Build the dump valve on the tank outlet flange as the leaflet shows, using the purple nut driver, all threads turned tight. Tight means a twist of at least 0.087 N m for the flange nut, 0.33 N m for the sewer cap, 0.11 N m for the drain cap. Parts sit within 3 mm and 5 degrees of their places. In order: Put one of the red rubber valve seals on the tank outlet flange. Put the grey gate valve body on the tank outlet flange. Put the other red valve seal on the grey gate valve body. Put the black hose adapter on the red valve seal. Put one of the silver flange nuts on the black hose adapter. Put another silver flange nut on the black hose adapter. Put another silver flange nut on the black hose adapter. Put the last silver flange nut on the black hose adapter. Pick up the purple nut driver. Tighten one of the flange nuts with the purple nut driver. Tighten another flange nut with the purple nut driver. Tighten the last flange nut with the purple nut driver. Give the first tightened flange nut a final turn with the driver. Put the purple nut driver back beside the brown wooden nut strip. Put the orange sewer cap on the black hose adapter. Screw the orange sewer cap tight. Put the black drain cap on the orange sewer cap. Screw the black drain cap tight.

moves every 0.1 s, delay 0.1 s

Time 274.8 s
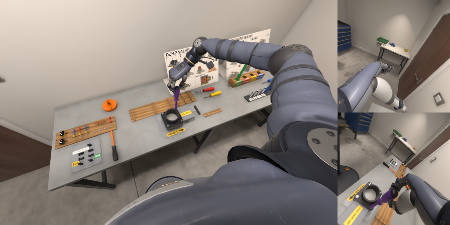C557 R512624365493600493412491454019t513530623i524566626m506562624r489543556l478542551e589560330 L374539276435554554564500577096t515512623i521394624m504394625r487393622l472396602e395487203 E478557

hold
hold
R501499501
R501487501
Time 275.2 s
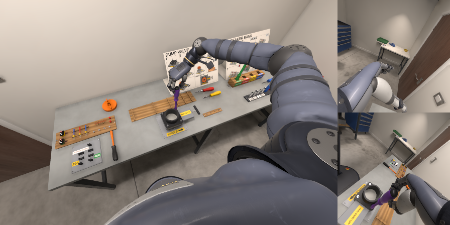C557 R511625365493600493412491454019t513530623i524566626m506562624r489543556l478542551e588560331 L374539276435554554564500577096t515512623i521394624m504394625r487393622l472396602e394487203 E478557

R501482501
hold
hold
R500499499
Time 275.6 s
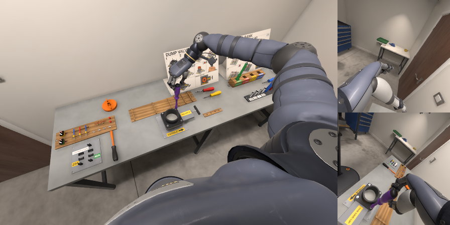C557 R512620365494600493412491454019t513530624i524566626m506562625r489543556l478542551e590558330 L374539276435554554564500577096t515512623i521394624m504394625r487393622l472396602e394487203 E478557

hold
hold
hold
hold
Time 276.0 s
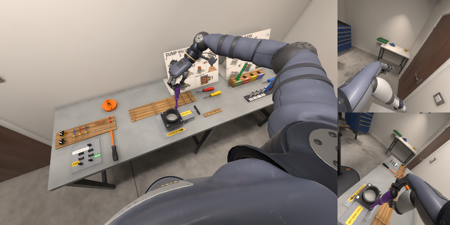C557 R512620365494600493412491454019t513530624i524566626m506562625r489543556l478542551e590558330 L374539276435554554564500577096t515512623i521394624m504394625r487393622l472396602e394487203 E478557

R500500500
R500502500501500501500
R500505500
R500506501501500501500
